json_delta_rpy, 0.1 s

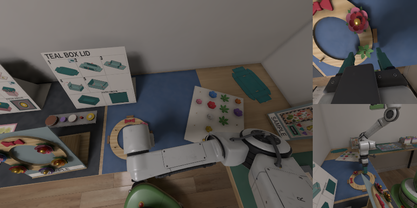R 497 289 36, 0 0 -100, 58 -82 0, 67. Base. Head 29 66. Camera 495 224 576, 36 20 -91, 48 -88 0

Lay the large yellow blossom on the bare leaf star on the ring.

{"arm": {"position": {"x": 8.0, "y": -9.2, "z": 6.7}, "rotation": {"roll": 0.1, "pitch": 0.0, "yaw": 0.5}, "grip": 0.68}}
